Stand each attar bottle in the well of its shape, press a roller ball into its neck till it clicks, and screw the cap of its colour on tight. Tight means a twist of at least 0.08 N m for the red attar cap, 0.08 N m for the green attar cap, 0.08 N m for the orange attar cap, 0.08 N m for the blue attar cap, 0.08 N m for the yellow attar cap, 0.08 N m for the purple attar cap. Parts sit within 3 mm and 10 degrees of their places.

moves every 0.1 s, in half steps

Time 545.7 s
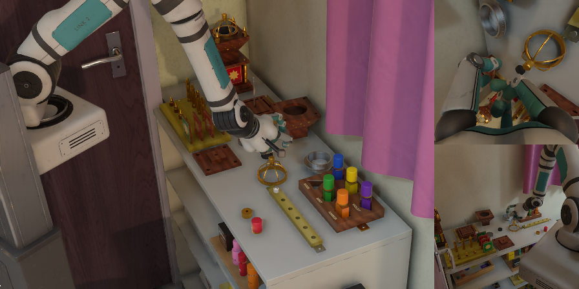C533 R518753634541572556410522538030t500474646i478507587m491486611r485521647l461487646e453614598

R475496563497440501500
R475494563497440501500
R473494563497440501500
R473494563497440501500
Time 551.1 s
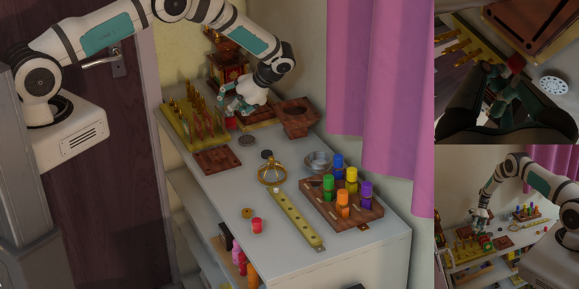C533 R493760691444579526484521403014t500487646i478507587m491486611r492513648l461487646e458647637

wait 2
R499496497
R499494497
R500490500
R500486500
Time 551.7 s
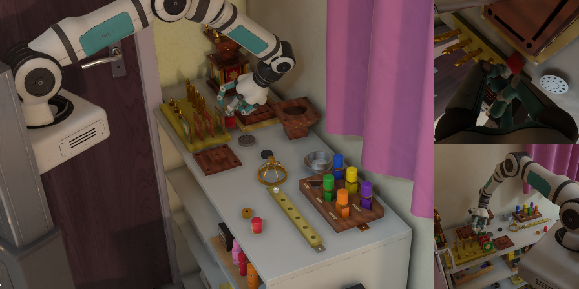C533 R493760691444579526484521403014t500487646i478507587m491486611r492513648l461487646e458646636

R498482499
R499478497
R500476494501504498500
R504478489500510500500
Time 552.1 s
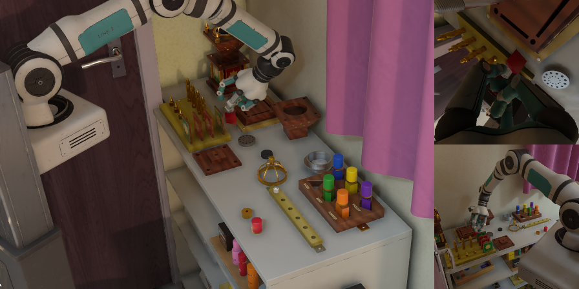C533 R493756691445579527483521404014t500487646i478507587m491486611r492513648l461487646e457642636

R510484476500522500500
R521486463500536500500
R526488447499550502500
R530492441501558503500
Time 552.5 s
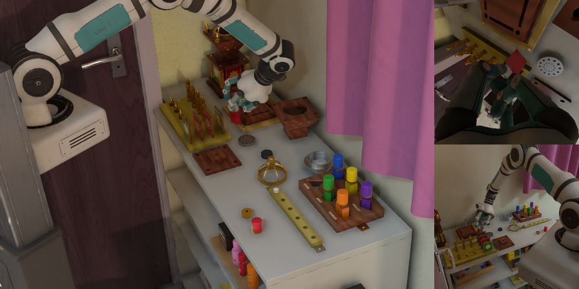C533 R497753684453579540459520411014t500488645i478507587m491486611r492514648l461487646e458635628

R531494439500562500500
R530494441500562500500
R530494441500562500500
R530496441499562502500
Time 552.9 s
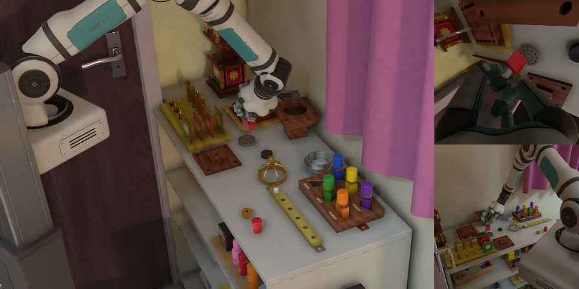C533 R505752672475578557423520439014t500488645i478507587m491486611r492514648l461487646e457625617

R530494441500560500500
R530494442500560500500
R527494444500562500500
R527496444502562501500
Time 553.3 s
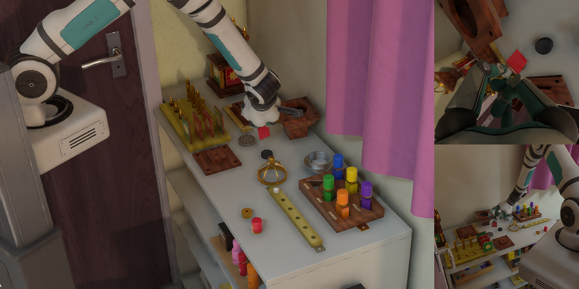C533 R513751659503578563404520480014t500488645i478507587m491486611r492514648l461487646e455618609

R529496444502560501500
R532494447500560500500
R533494452500562500500
R532494454503562499500
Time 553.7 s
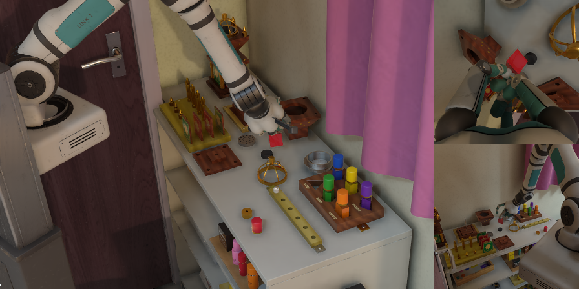C533 R521750648530577556405519525014t500488645i478507587m491486611r492514648l461487646e452613605

R532496456503560499500
R531494458503558499500
R530494461501554498500
R525496462500550500500
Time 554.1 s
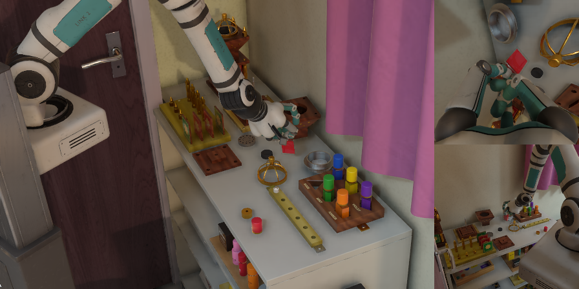C533 R528750638551576539425518563014t500488645i478507587m491486611r492514648l461487646e450611606

R525496462500548500500
R521494461499544497500
R520494460498542499500
R518496458498542499500
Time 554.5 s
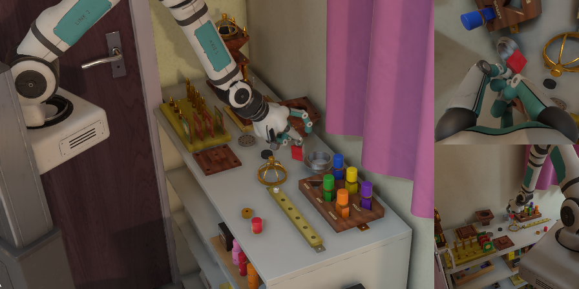C533 R533750629561577520449519584014t500488645i478507587m491486611r492514648l461487646e449611608

R518498460498540499500
R516500459497538501500
R515498456497538501500
R513502454497538503500
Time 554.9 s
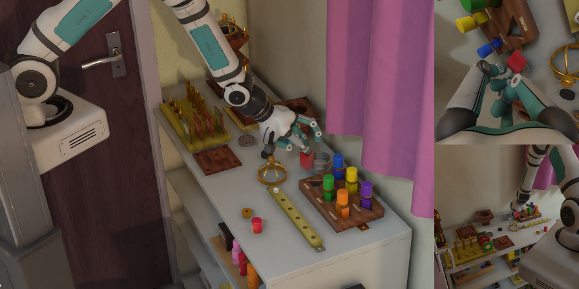C533 R537750620564577501475520595014t500488645i478507587m491486611r492514648l461487646e450612609

R513504454497538503500
R513506454497538503500
R511506461497532501500
R505506472499522502500
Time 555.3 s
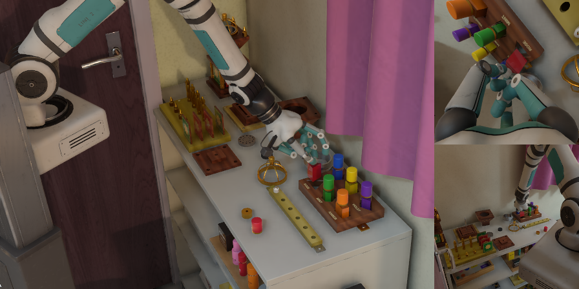C533 R540751610560578483500521598014t500488645i478507587m491486611r492514648l461487646e452615610

R501502485499512502500
hold
hold
hold
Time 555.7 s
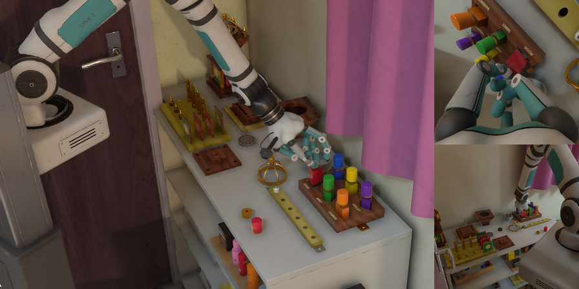C533 R541752608558579480505521598014t500488645i478507587m491486611r492514648l461487646e452615610

R501498498501498498500
R499498497503494497500
R499498497508490496500
R499498496509488497500
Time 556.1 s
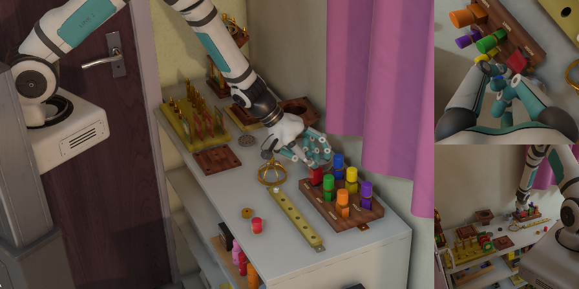C533 R541752608560578485501519598014t500488645i478507587m491486611r492514648l461487646e452615608

R499500496509486497500
R499500496509486497500
R499500497509488497500
R497502497507490498500
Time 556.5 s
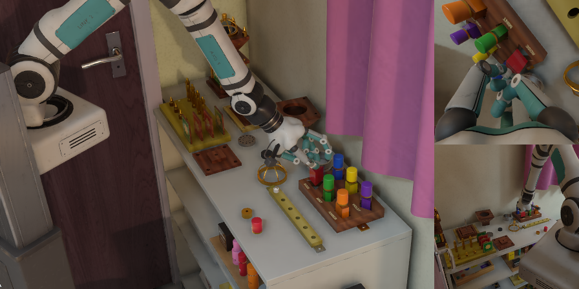C533 R541752608563578496492512599014t500488645i478507587m491486611r492514648l461487646e453615604

R496506499504492499500
R498508499
R498508499
R498508499
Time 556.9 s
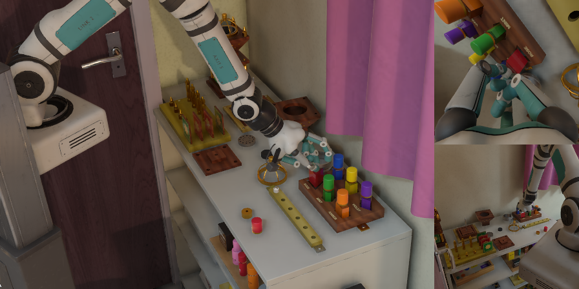C533 R541754608563578499489510599014t500488645i478507587m491486611r492514648l461487646e454616603

R498508499
R498508499
R498508499
R498508499
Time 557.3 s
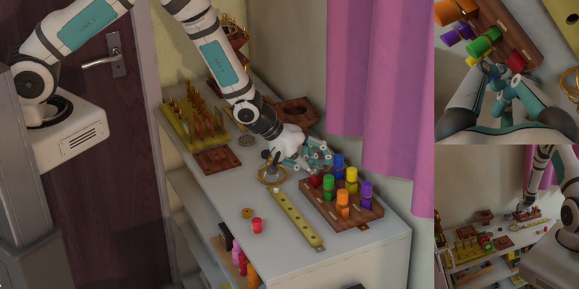C533 R541757608563578499489510599014t500488645i478507587m491486611r492514648l461487646e455618603

R498506499
R498506499
R498504499
hold
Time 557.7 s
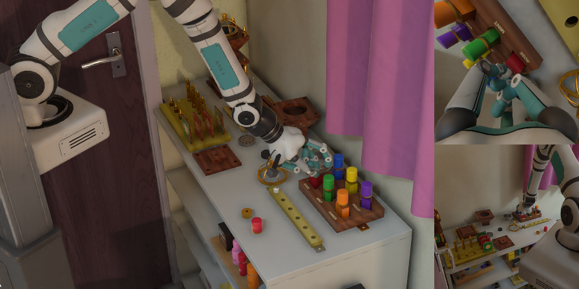C533 R541758608563578499489510599014t500488645i478507587m491486611r492514648l461487646e456619603

hold
Rt500491499r496505500
hold
Rt500490499r496505500
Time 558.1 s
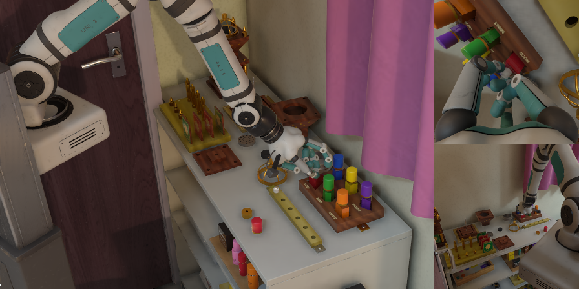C533 R541759608563578499489510599022t500480644i478507587m491486611r489517648l461487646e456619603

Rt500489500r496505500
Rt500494502r496504500
Rr497503499
hold
Rt500501501
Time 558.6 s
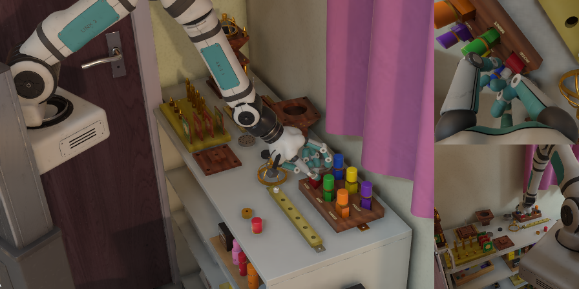C533 R541759608563578499489510599030t500473646i478507587m491486611r486521647l461487646e456619603

hold
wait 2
R490494499499496496500
R479492499499490491500
R460492493496480486500
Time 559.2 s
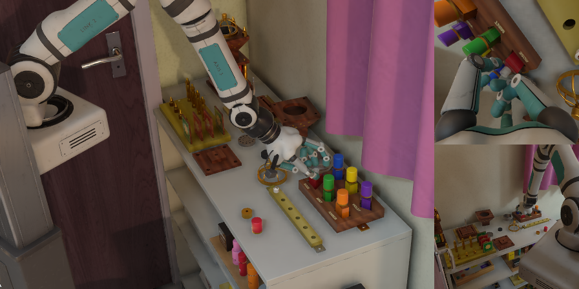C533 R539758608565576501485511598030t500474647i478507587m491486611r485522647l461487646e456618602

R443496487494472479500
R428504476494464475500
R420512469497460472500
R422516468499462472500
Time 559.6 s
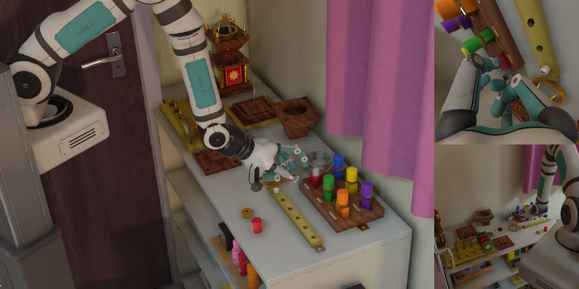C533 R526758603575564516464520591030t500474647i478507587m491486611r485522647l461487646e457619594

R432516471499466477500
R450512479499476483500
R468506487499486489500
R487502496500492494500
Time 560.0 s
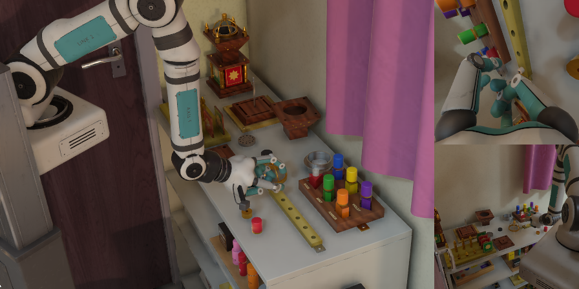C533 R515761599579554530451526583030t500474647i478507587m491486611r485522647l461487646e459625582

hold
hold
hold
R499500504
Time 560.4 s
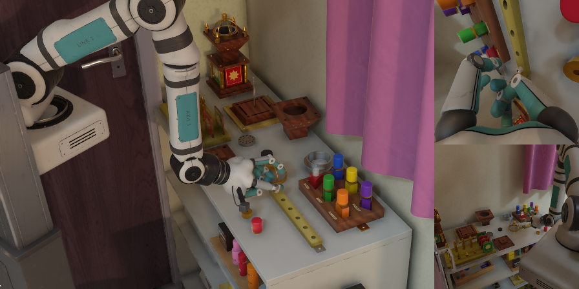C533 R514761599579553531450526583030t500474647i478507587m491486611r485522647l461487646e460626581

R499502508
R501508517
R503514524500502500500
R502520526
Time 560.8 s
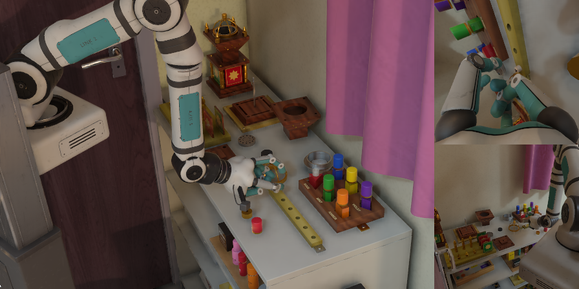C533 R515763603579553531450526583030t500474647i478507587m491486611r485522647l461487646e461628584

R501526523
R500526513
R499526504
R497518501
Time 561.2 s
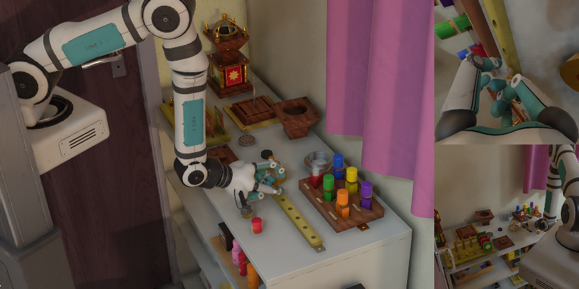C533 R515770606579553531451526583030t500474647i478507587m491486611r485522647l461487646e464634587

R497512501
hold
R498500499
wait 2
Rt500506502r502496500
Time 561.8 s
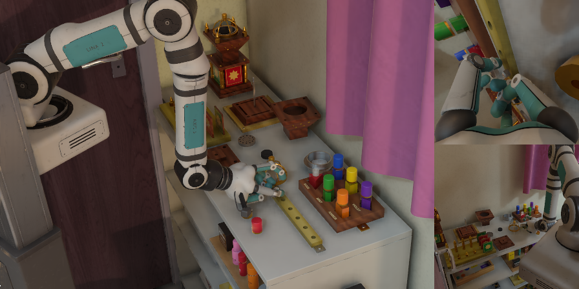C533 R515771606579553531451526583030t500474647i478507587m491486611r485522647l461487646e465636587

hold
Rt500507500r502496500
Rt500508498r503496500
Rr503496500
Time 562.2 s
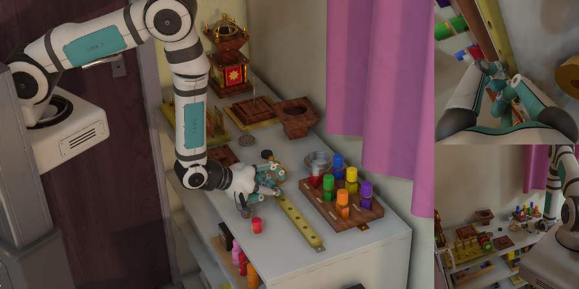C533 R515771606579553531451526583020t500483647i478507587m491486611r488517647l461487646e465636587

Rr503496500
Rr503496500
Rr503496499
hold
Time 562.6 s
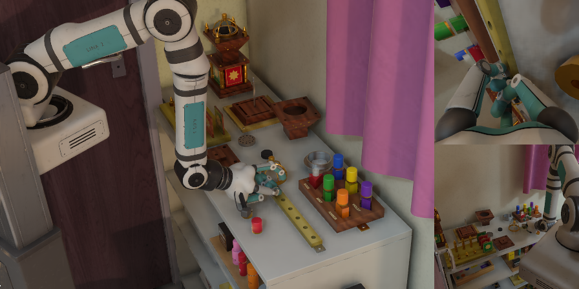C533 R515771606579553531451526583015t500485647i478507587m491486611r491513647l461487646e465636587

hold
Rt500501500r501498499
Rt500502499r502497499
Rt500503498
